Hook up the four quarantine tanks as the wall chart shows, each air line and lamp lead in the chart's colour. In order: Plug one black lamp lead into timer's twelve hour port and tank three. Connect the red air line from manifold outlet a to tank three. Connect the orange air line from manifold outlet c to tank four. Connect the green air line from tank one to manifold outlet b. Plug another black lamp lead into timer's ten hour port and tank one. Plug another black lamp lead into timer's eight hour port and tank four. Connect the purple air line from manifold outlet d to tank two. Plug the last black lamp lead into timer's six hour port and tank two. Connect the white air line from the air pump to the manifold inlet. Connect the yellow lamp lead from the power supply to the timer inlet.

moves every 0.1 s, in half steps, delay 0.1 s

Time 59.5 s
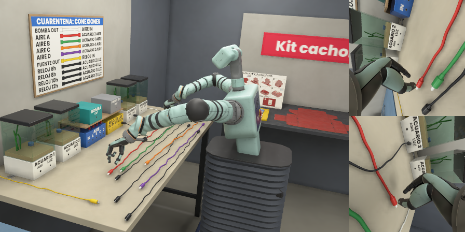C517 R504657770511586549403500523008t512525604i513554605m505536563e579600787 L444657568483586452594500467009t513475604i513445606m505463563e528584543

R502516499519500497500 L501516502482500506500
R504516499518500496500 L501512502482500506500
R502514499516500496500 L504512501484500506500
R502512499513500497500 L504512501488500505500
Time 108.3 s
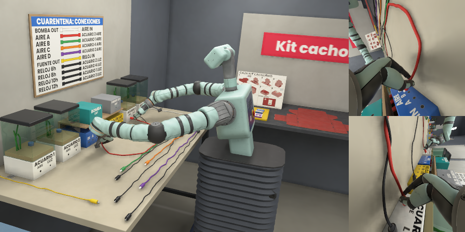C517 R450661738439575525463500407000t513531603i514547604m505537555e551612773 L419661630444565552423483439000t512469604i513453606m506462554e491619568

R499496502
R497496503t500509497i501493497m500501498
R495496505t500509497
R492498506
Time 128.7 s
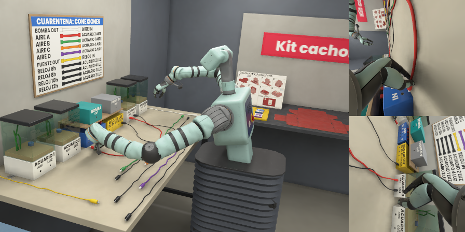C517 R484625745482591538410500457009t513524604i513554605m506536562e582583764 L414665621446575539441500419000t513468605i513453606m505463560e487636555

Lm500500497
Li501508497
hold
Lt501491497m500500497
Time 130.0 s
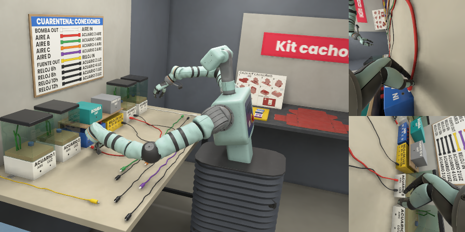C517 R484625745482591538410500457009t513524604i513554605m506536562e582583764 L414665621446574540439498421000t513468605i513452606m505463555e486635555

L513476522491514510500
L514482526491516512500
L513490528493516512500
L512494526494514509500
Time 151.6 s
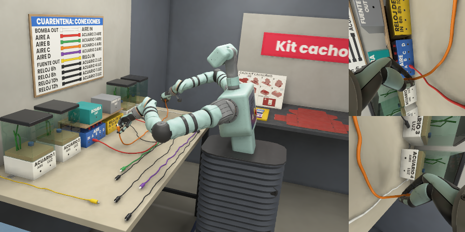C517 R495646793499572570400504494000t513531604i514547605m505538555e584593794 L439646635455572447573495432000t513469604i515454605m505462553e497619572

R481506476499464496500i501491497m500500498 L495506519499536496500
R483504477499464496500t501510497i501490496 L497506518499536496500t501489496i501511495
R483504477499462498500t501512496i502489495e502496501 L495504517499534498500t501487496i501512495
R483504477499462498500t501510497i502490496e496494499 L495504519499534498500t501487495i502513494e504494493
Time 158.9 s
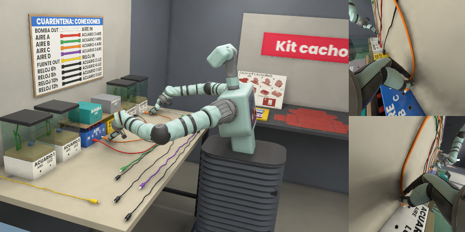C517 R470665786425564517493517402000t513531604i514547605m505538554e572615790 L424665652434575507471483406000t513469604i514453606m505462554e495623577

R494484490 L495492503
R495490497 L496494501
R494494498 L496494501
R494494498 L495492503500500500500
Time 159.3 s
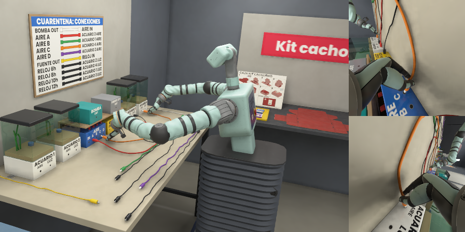C517 R468663784425564517493517402000t513531604i514548605m505538554e571614789 L422664653434575507471483406000t513469604i514453606m505462554e495623578

R495494495501508496500 L498490501497500495500
R494492490500516492500t500507498i501492498 L498488499497502489500
R495492488498520491500t500509497i501491497 L499490498495502486500
R495492488498520491500t500510496i501489496m500500499 L498488499495502486500
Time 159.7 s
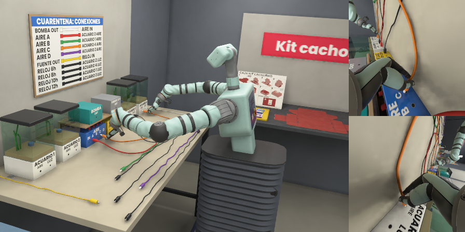C517 R467662783430568522486518403000t514531604i514547606m505538554e570611789 L422663654438578506469483407000t513469604i514453606m505462554e493621581

R494490490498520491500t500512496i502488495 L496488499495502486500t500493498i501509497
R494492490498520493500t501513496i503487495 L496488499495500488500i501508497
R492492490498520493500t501514495i503486494m500500499 L496490501498500493500t500492498i501510497
R492492492498520491500e480474490 L495496503499500498500t500490497i502511496m500500499
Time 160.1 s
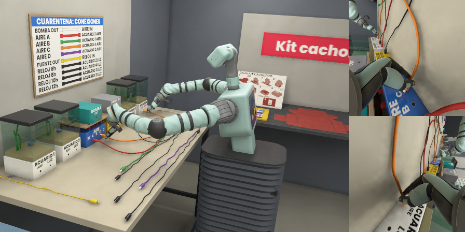C517 R467661781438572532472517406000t514531604i515547606m505538553e569606789 L421661653446584504467483407000t514469604i514454606m505462554e491619585

R493494494i500486494e482482491 Lt500489496i502512495
R494498498501504498500 L496496501t500487495i502514494
Lt500486495i502515494
R496498501
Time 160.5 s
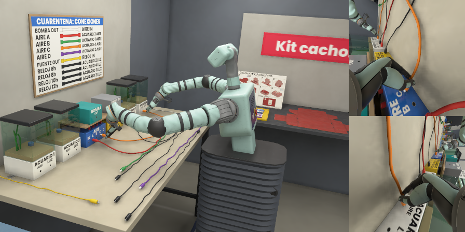C517 R466661781443574536466518408000t514531604i514546605m505538553e567604788 L421661653447585503466482408000t515469604i514454605m505462553e491619586

hold
Lt499486495
hold
hold
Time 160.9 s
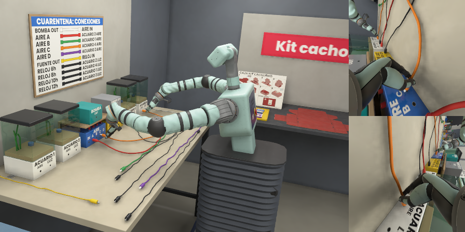C517 R466661781443574536466518408000t513531604i514546605m505538553e567604788 L421661654447585503466482408000t516468604i516455606m505462553e491619586

hold
L505496497
L512496495
L519494493t499488496i500512495
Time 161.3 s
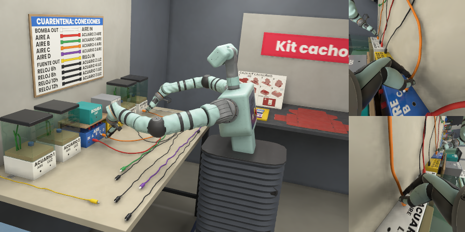C517 R465661781443574536466518408000t514531604i514546605m505538553e567604788 L422661653446584503466482407000t515468604i516455606m505462553e491619585

L523490492t499493498i499508497
L519492493t499494498i500507497
L512494495m500500501
L507494498
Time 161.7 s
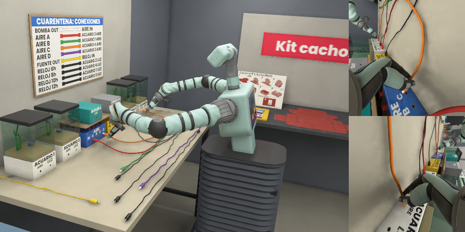C517 R465661781443574536466518408000t513531604i514546605m505538553e567603788 L425660652446584503466482407000t514469605i514454606m505462553e492618581

hold
hold
hold
hold
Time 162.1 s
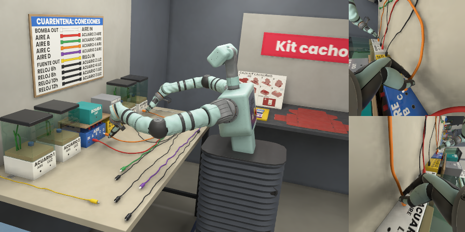C517 R465661781443574536466518408000t513531604i514546605m505538553e567603788 L426660652446584503466482407000t514469604i514454606m505462554e493618580

L498502501
L494510500
L494514500
L493512502
L496506501
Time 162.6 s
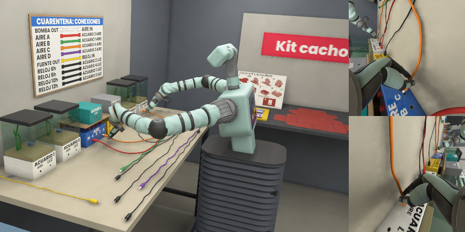C517 R465661781443574536466518408000t514531604i514546605m505538553e567603788 L424662652447584503466482407000t514469604i514454606m505462554e492620583

L500500500
hold
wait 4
L498498501
L493500502
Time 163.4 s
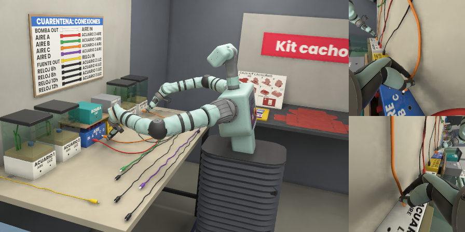C517 R465661781443574536466518408000t514531604i514546605m505538553e567603788 L424663652446584503466482407000t514469604i514454606m505462554e492620583

L493498502
L493496502
L495496503
L496494501
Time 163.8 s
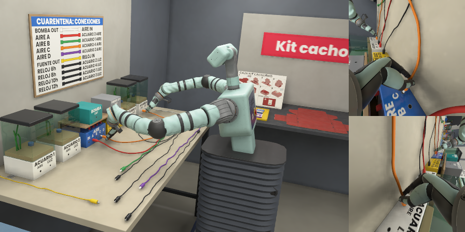C517 R465661781443574536466518408000t514531604i514546605m505538553e567603788 L422663653447584504466482407000t514469604i514454606m505462554e491620585

L498492501499500496500
L499490502498498493500
L498488501498498493500
L498488501498498493500
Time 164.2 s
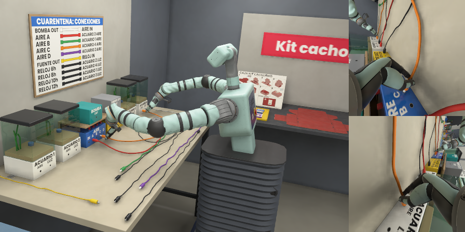C517 R465661781443574536466518408000t514531604i514546605m505538553e567603788 L421662653449586502466483407000t514468604i515455605m505462554e490619588

L498494501497498495500t499493498
L495496503t499492497i500509497
L496498501500500500500t499490497i501510497m500500499
Lt499489496i501511496
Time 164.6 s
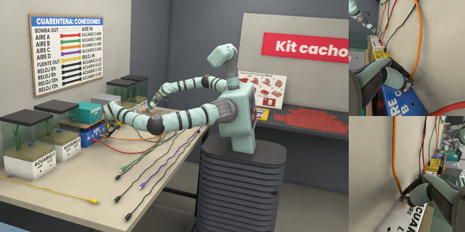C517 R465661781443574536466518408000t514531604i514546605m505538553e567604788 L420661654452588501467482407000t515468604i514455605m505462554e489618590

Lt499488496i502512495
Lt500486495i503513494
hold
Lt499488496i500511496
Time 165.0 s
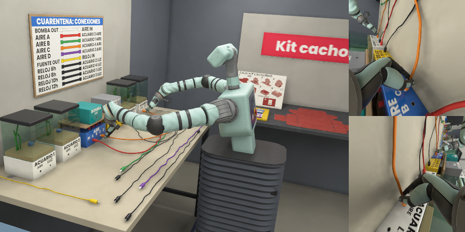C517 R465661781443574536466518408000t514531604i514546605m505538553e567603788 L420661654452588501467483407000t515467604i518458605m505462553e489618590

R498498501t501515495i503485494 L500496500t499490497i496507497
R493498502 L498496501t499489496i496509496
R491500502 L495498505t500487495i500512494
R491500502 L493498504i501513494
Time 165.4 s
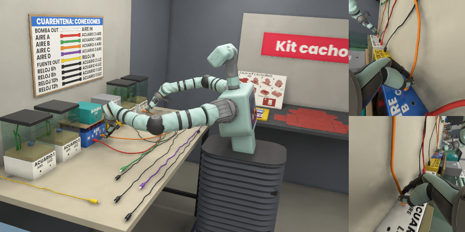C517 R465661781443574536466518408000t517531605i520546606m505538553e566604787 L420661654452588501467483407000t514466604i515458605m505462553e489618591

R489500501 L488496505t500487495
R489502503 L486496505
R486502505 L484498504
R484502506 L484498506
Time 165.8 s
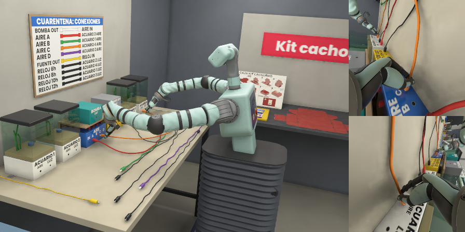C517 R464661781443574536466518408000t518531605i521546606m505538553e564605787 L420661654452588501466482407000t515466604i515459604m505462553e489618593

R484502506 L481500507
R482504506 L480500507
hold
hold
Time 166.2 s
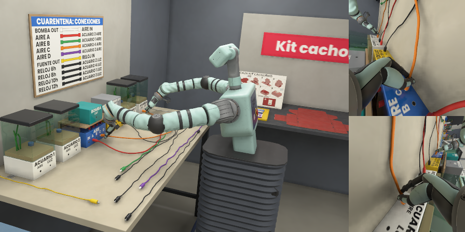C517 R464661781443574536466518408000t519531605i522546606m505538553e563606786 L419661655452588501466482407000t517466604i515460604m505462553e489618594

hold
R487502503
R491500502
R494500500
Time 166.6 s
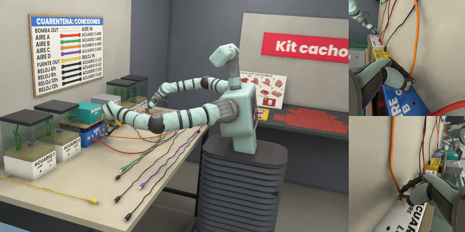C517 R464661781443574536466518408000t519531605i522546606m505538553e564605786 L419662655452588501466482407000t517466604i515461603m505462553e488618594

R496498499
R501498498
R501498498
R502498499
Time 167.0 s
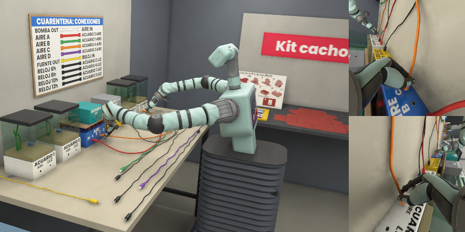C517 R464660781443574536466518408000t517531605i521546606m505538553e565605787 L418662655452588501466482407000t519466604i515459604m505462553e488618595

R502496499 Lt495487495
R498498499
R493498502
R491498504t497516494
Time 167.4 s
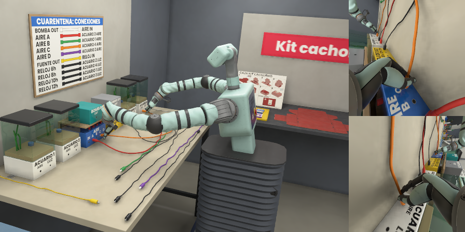C517 R464661781443574536466518408000t517531605i521546606m505538553e565604787 L417662655452588501466482407000t520466604i515459604m505462553e488618595

R491500504
R489500503
R487498503
R486498505
